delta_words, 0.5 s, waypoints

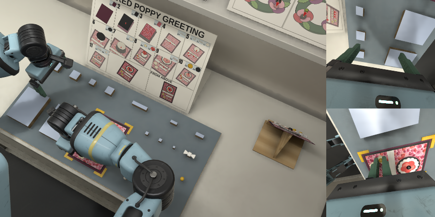R -260 1079 370, 0 100 0, 47 0 88, 10. L -354 1006 569, 0 100 0, -48 0 -88, 110. Base. Camera 1107, 0 91 42, 100 0 0

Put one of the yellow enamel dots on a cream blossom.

R down 1 tipaway 0 open 15 L right 0 B500500500
